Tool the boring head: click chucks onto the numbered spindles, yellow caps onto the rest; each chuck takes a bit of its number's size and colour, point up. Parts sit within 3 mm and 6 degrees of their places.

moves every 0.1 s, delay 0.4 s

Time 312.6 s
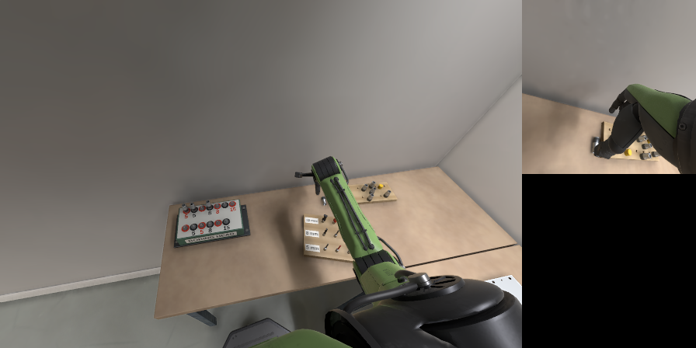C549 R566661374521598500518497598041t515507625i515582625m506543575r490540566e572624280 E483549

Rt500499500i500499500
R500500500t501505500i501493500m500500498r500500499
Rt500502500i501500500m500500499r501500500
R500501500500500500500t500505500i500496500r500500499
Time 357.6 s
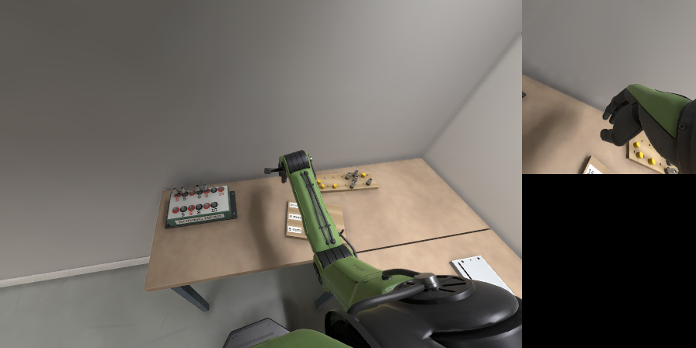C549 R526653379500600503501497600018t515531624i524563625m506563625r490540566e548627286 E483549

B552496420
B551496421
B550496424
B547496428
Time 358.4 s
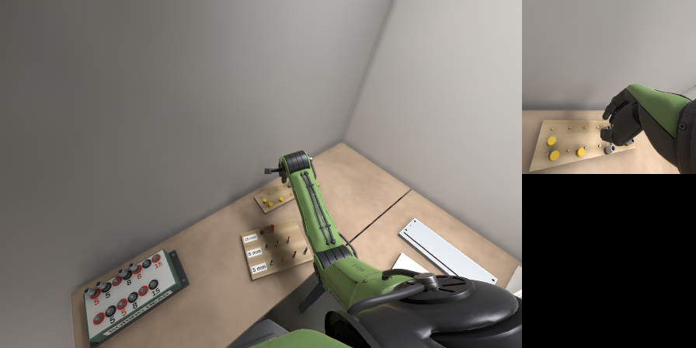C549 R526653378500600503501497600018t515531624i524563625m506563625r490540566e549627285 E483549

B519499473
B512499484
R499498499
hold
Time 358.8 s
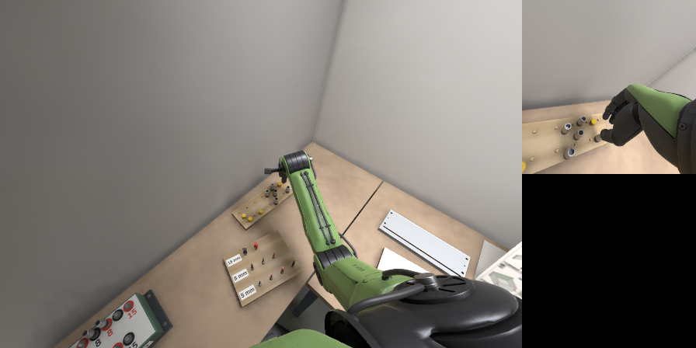C549 R526653378500600503501497600018t515531624i524563625m506563625r490540566e549627285 E483549

hold
hold
R500501501
hold
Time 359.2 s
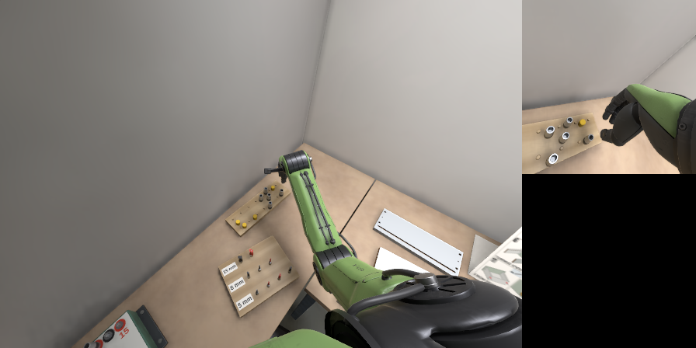C549 R526653378500600503501497600018t515531624i524563625m506563625r490540566e548627286 E483549

hold
hold
R500506499 B500500500
R501516500
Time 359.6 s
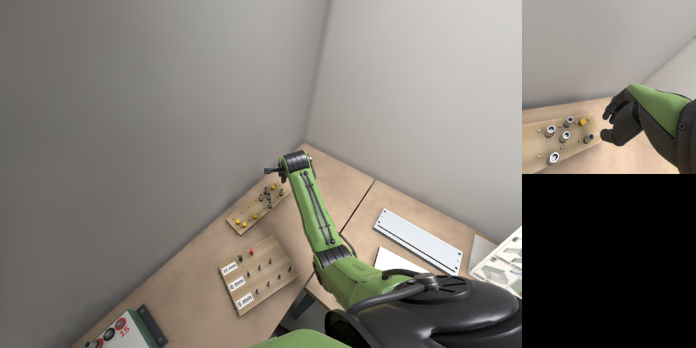C549 R526653378500600503501497600018t515531624i524563625m506563625r490540566e548627285 E483549

R501529500500499500500
R501538500500498500500
R501538499500498500500
R500532499
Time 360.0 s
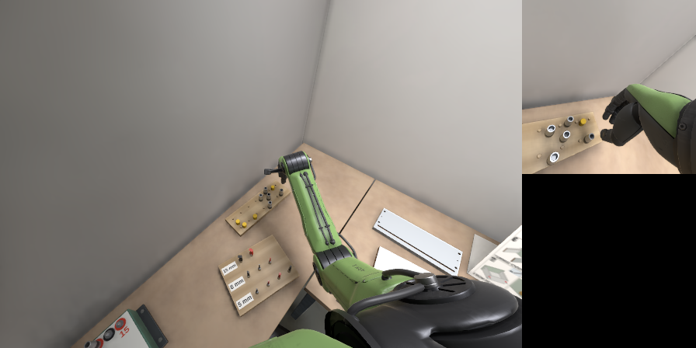C549 R526656379500600503501497600018t515531624i524563625m506563625r490540566e548627285 E483549

R500524500500499500500
R500516500500499500500
R500507500
hold
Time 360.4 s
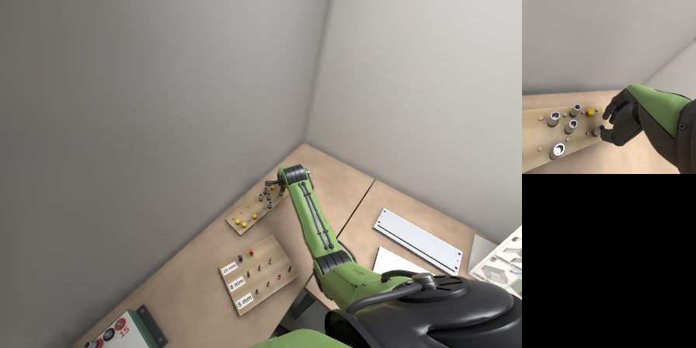C549 R526673378500600503498497600018t515531624i524563625m506563625r490540566e548628282 E483549

hold
Rt500503500i500497500m500497500
R500500500t500504500i500496500m500496500
Ri500496500
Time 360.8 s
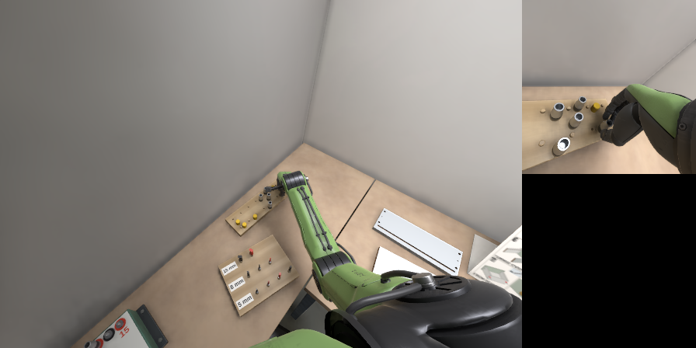C549 R526676378500600503497497600017t515531624i524563625m506563625r490540566e548629282 E483549

Rt500503500i500496500m500496500
Rt500503500i500496500m500496500
Rt500499500i500497500m500496500
Rt501503499i499499499m500499499
Rt501510497i499497498m500497498r500500498
Rt502517494i498494497m500495497r500500497
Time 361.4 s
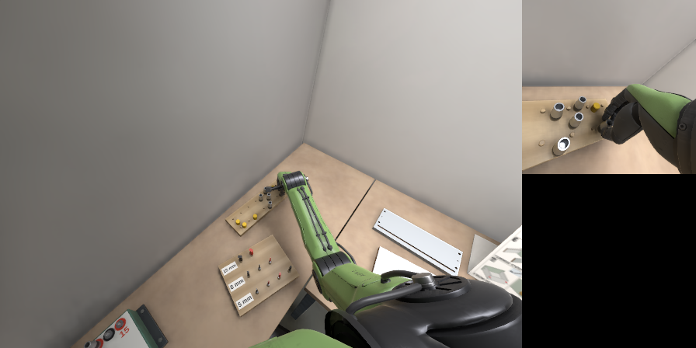C549 R526676378500600503498497600009t515534624i524558626m506558625r490540566e548628282 E483549

Rt502517494i499493498m499493497
R500499500r500500497
R500495500t501514495i498492497m499492496r500500497
R500488500i498491497
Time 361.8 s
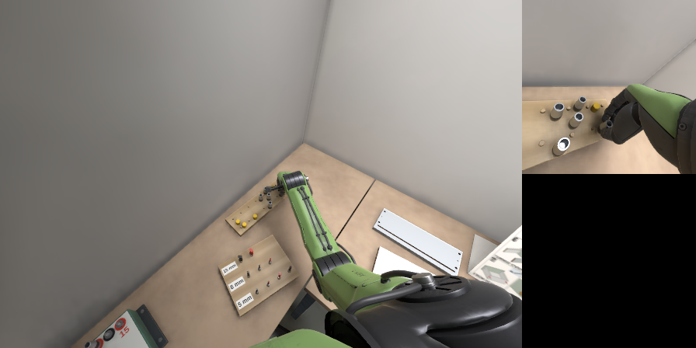C549 R526676378500600503498497600008t515535624i524558625m506558625r490540565e548628282 E483549

R500478500500501500500r500500497
R499468500500502500500
R498460500
R496458501500501500500i498492497r500501497
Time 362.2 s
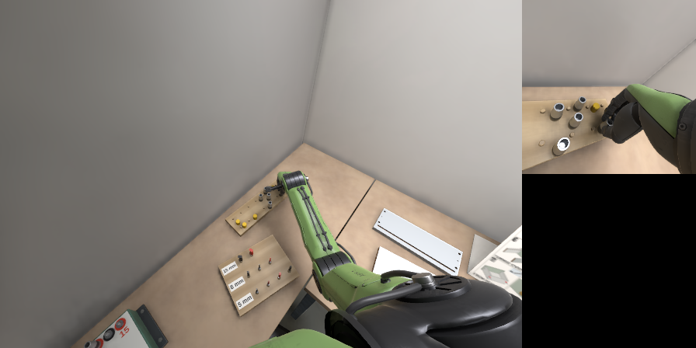C549 R526673378500600503498497600006t515537623i524558625m506558625r490540561e548628282 E483549

R488464504500498500500
R481475507500495500500
R480486507500494500500r500501499
R484494506500495500500
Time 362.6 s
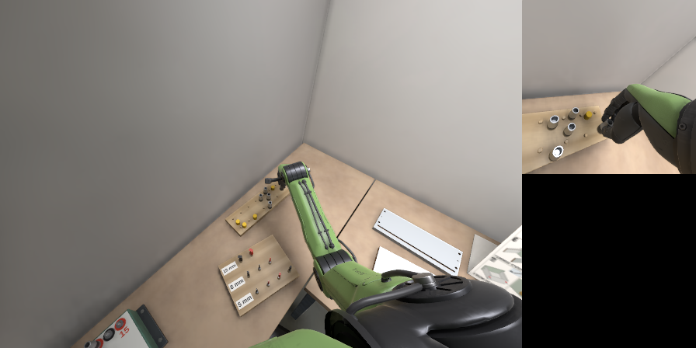C549 R525658379500600503500497600006t515537623i524557625m506558625r490541558e548627284 E483549

R491499503
hold
hold
hold
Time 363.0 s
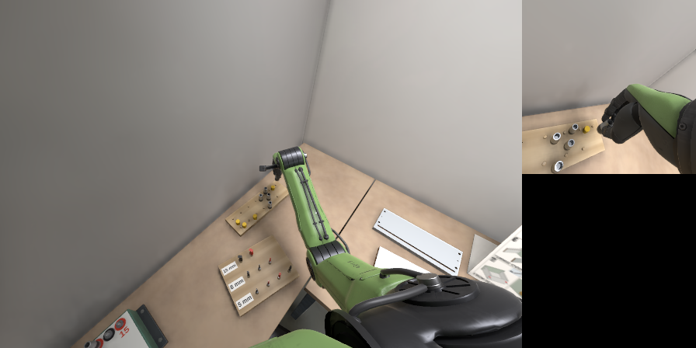C549 R519651381500600503493497600006t515537623i524557625m506558625r490542556e543625289 E483549

B497500503
B490500513
R500499499 B479500526
R499498498 B467499539
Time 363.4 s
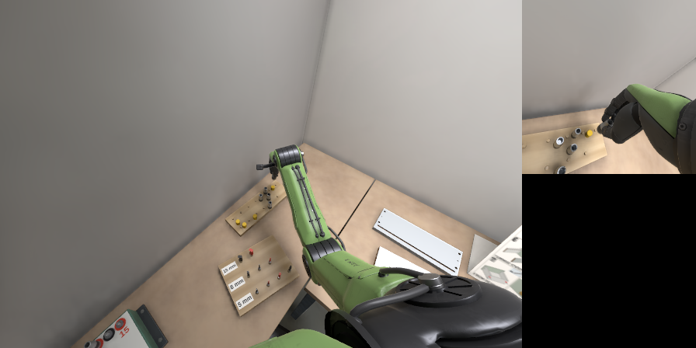C549 R517650381500600503492497600006t515537623i524557625m506558625r490542556e542625289 E483549

R499497497 B457498551
B449497561
B444497567
R500499499 B440496571
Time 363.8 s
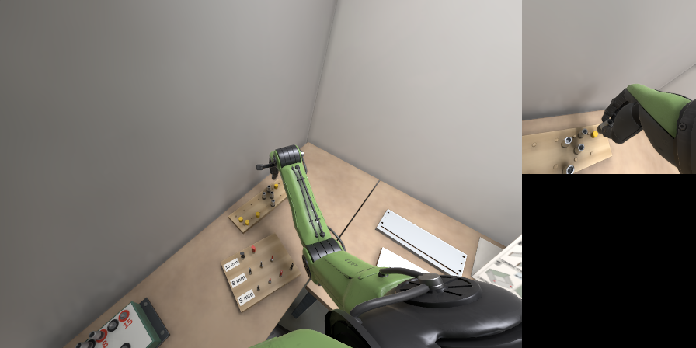C549 R517651381500600503492497600006t515537623i524557625m506558625r490542556e542625288 E483549

B439496574
Rt501513496r500501500 B440496574
B443496570
B447497564
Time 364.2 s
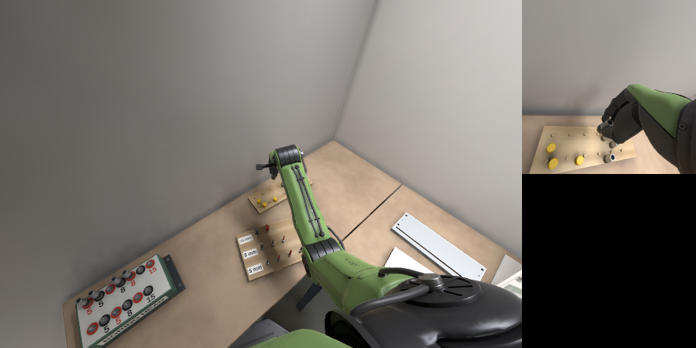C549 R517650382500600503492497600006t515537623i524557625m506558625r490542556e541625287 E483549

B454497554
R501501501 B463498544
B474499532
B485499517
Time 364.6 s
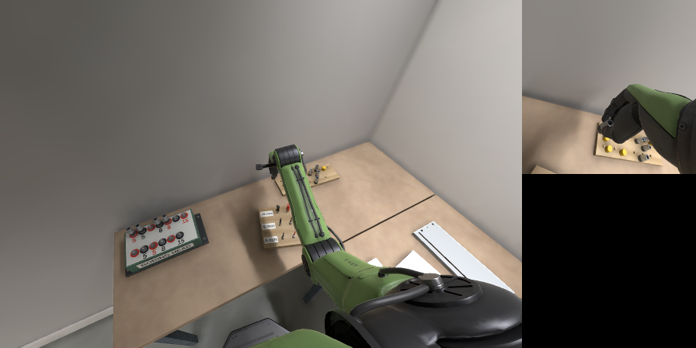C549 R517650382500600503492497600006t514536624i524557625m506558625r490543556e542625290 E483549

R500502503 B495499509
R501501502 B501499515
R500501501 B503499532
R498500500 B502499550
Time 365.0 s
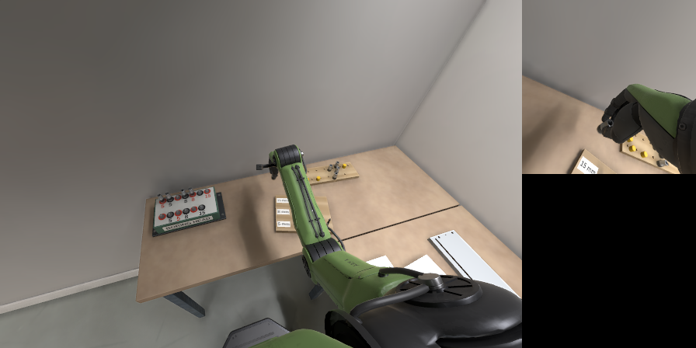C549 R517650382500600504492496600006t514536624i524557625m506558625r490543556e542625290 E483549

R497499500 B502499561
R498499500 B502500567
R499500500 B503500569
B502500565
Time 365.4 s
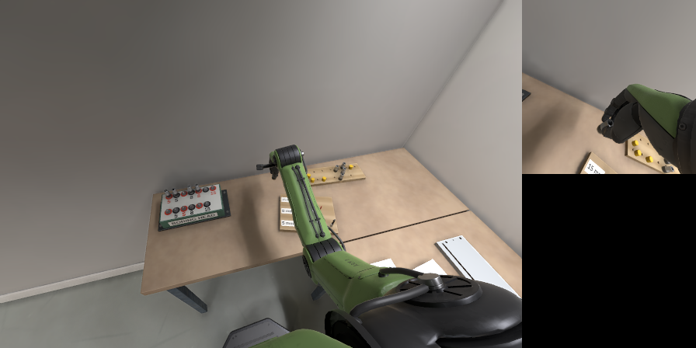C549 R517651381499600503492497600006t514536624i524557625m506558625r490543556e542625289 E483549

B502499557
R500499499 B502499544
B502499528
R502500499
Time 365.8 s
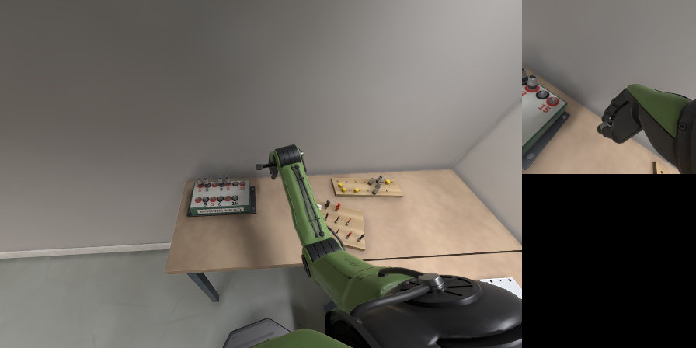C549 R517650382499600503492497600006t514536624i524557625m506558625r490543556e540625290 E483549

hold
hold
R500499500
hold
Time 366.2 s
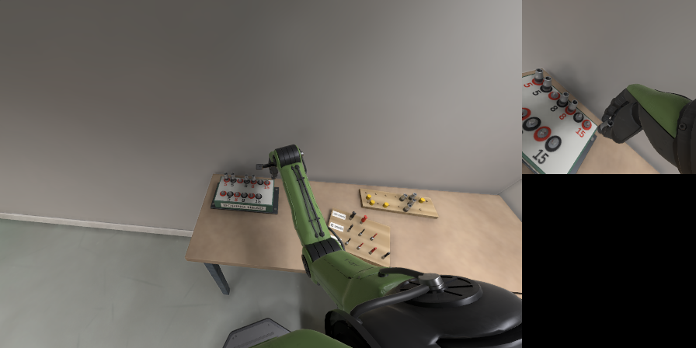C549 R517650381500600503492497600006t514536624i524557625m506558625r490543556e542625289 E483549

hold
hold
R495501505501498500500 B500500500
R489504510502496500500
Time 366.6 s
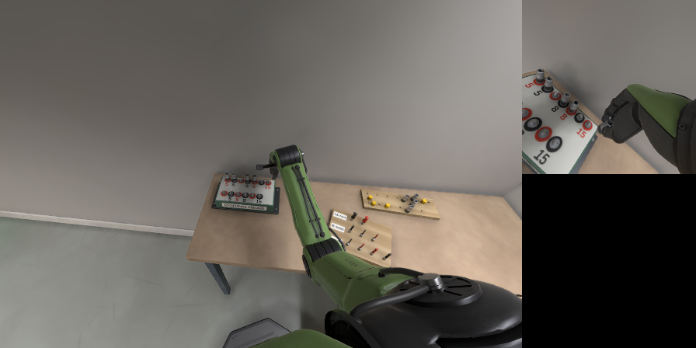C549 R517650382500600503492497600006t514536624i524557625m506558625r490543556e542625289 E483549

R486513511502495499500
R488520509502495499500
R493521505502496500500
R498518501
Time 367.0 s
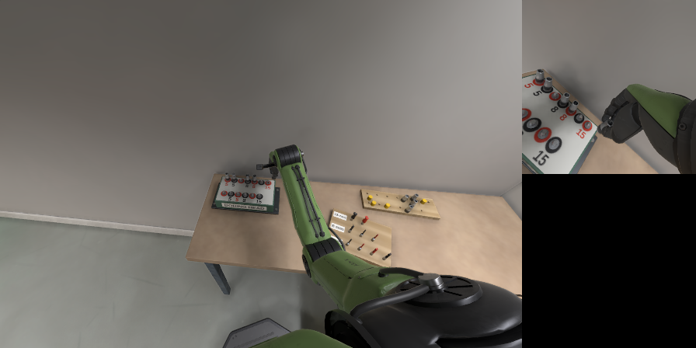C549 R516651383500600504490496599006t514536624i524557625m506558625r490543556e540624290 E483549

R500516499
R500512500500500500500
R500507500
hold
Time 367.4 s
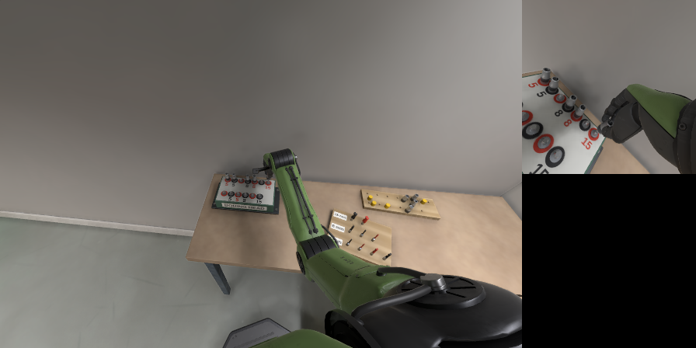C549 R512659386500600507484493598006t514536624i524557625m506558625r490543556e539624290 E483549

hold
R500504499
R500509498
R500513497
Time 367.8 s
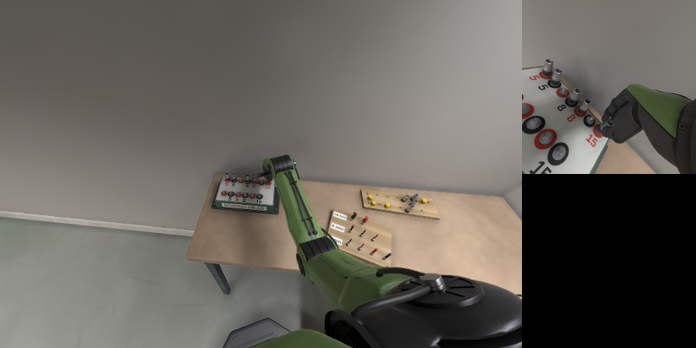C549 R512663386500600507484493598006t514536624i524557625m506558625r490543556e539624289 E483549

R501518496
R501522496
R502525495498499499500t503514495m500493497
R502525495
